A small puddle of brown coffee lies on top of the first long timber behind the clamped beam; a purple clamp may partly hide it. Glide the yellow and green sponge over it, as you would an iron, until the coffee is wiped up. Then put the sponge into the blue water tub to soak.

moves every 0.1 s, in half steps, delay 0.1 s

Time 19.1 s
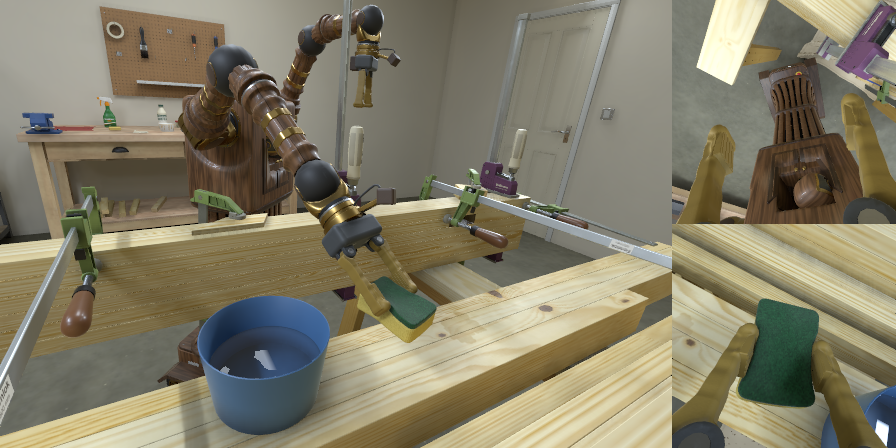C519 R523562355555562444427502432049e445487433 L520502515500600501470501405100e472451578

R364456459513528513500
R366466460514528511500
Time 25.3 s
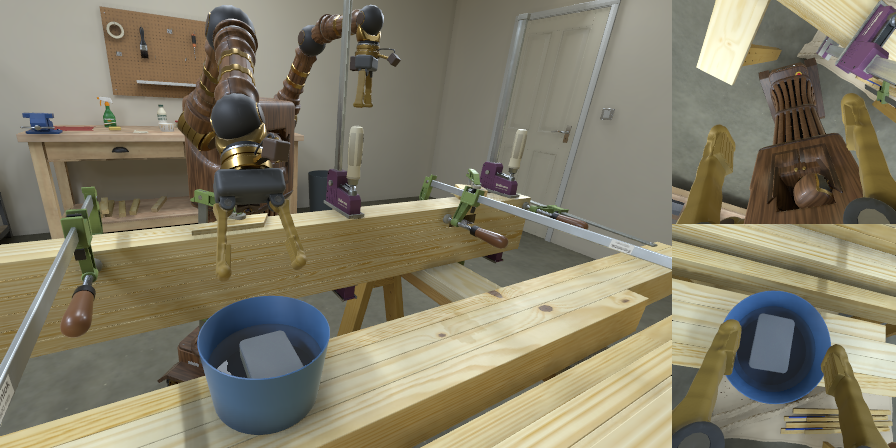C519 R480549347527577442409499458078e442469443 L520502515500600501470500405100e472451578

hold
hold
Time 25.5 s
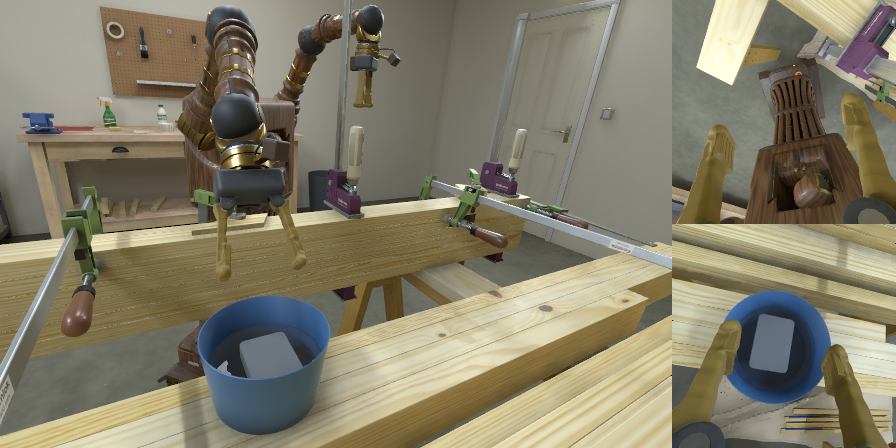C519 R480549347527577442409499458078e442469443 L520502515500600501470500405100e472451578

hold
hold
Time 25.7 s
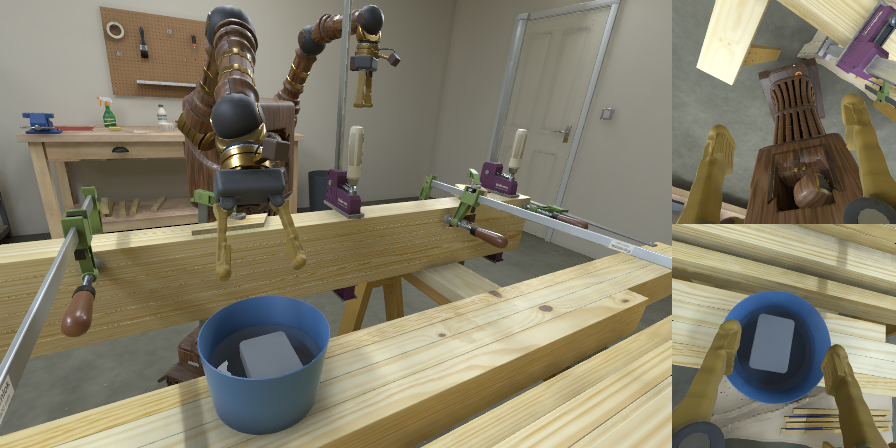C519 R480549347527577442409499458078e442469443 L520502515500600501470500405100e472451578

hold
hold
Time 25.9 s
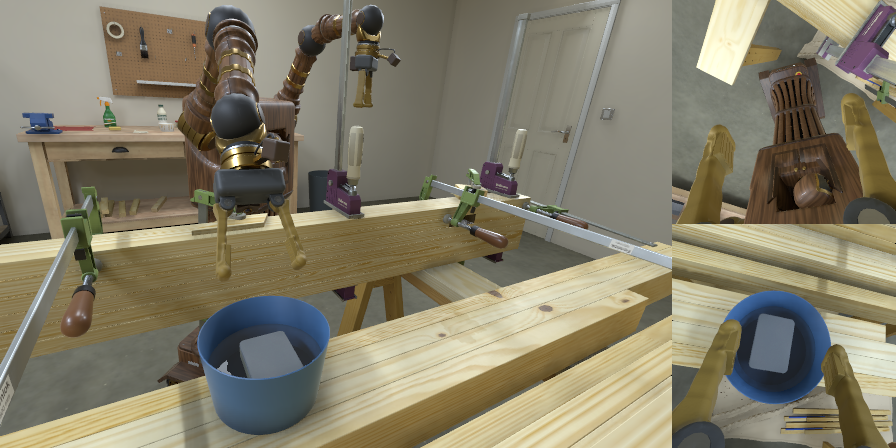C519 R480549347527577442409499458078e442469443 L520502515500600501470500405100e472451578

hold
hold
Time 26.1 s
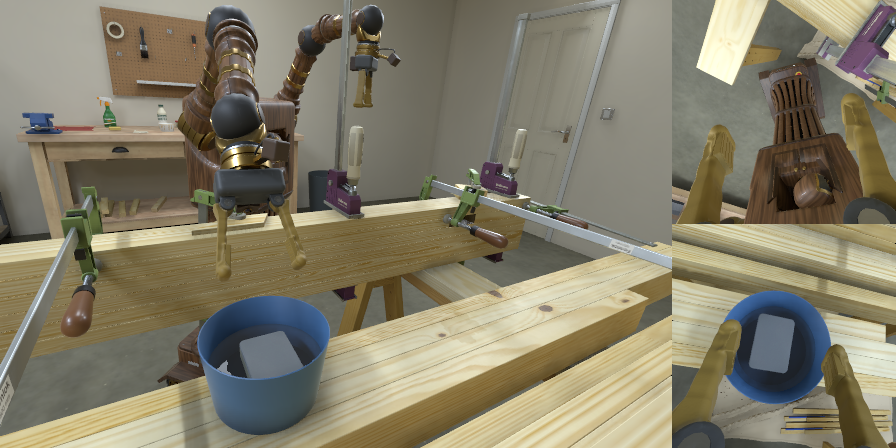C519 R480549347527577442409499458078e442469443 L520502515500600501470500405100e472451578

done
